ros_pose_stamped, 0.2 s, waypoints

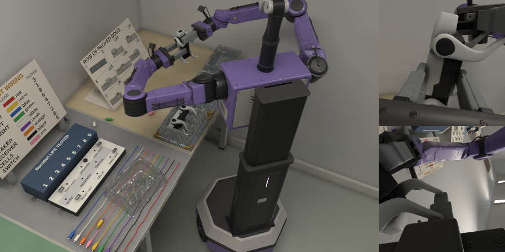R 359 254 375, -33 93 -18, -93 -28 24, 0. L 423 257 287, 33 -93 18, -94 -33 -2, 51. Base. Camera -1066 649 1411, 65 -19 -74, -27 -96 2
right_pose: {position: {x: 0.3588, y: 0.2540, z: 0.3755}, orientation: {x: -0.568, y: 0.517, z: 0.564, w: 0.303}}
right_gripper: {position: 0.0000}
left_pose: {position: {x: 0.4232, y: 0.2570, z: 0.2869}, orientation: {x: 0.520, y: -0.376, z: 0.630, w: 0.438}}
left_gripper: {position: 0.0512}
base: {forward: 0.0000, left: 0.0000, turn_left: 0.000}

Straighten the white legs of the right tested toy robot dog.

right_pose: {position: {x: 0.3537, y: 0.2463, z: 0.3643}, orientation: {x: -0.598, y: 0.482, z: 0.546, w: 0.333}}
left_pose: {position: {x: 0.4233, y: 0.2564, z: 0.2876}, orientation: {x: 0.520, y: -0.374, z: 0.630, w: 0.439}}
left_gripper: {position: 0.0412}
